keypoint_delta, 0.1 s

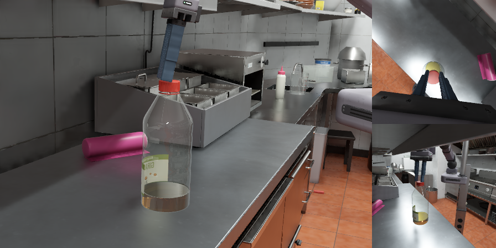R -40 114 985, -17 98 -4, -24 0 97, 32. Camera 414, 1 22 98, 100 -4 0

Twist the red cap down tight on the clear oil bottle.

R496524498498502506513502509
